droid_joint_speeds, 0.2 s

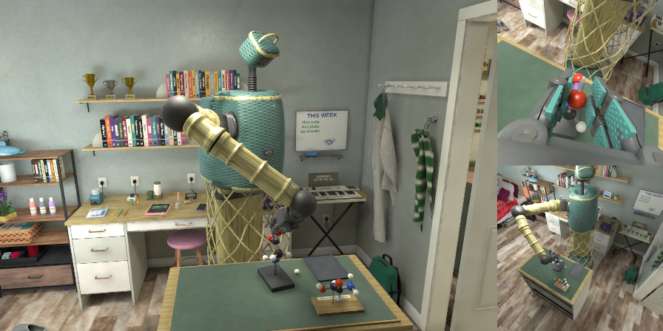R joints 109 35 44 98 145 87 45, 591 -187 244, -76 10 -64, 14 99 -1, 28. Torso joints 814. Camera 1572 -811 769, -86 44 -25, 46 89 -1

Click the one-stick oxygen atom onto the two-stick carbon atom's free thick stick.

[-0.03, -0.01, -0.01, 0.00, -0.01, -0.03, 0.00, 1.00, 0.000]
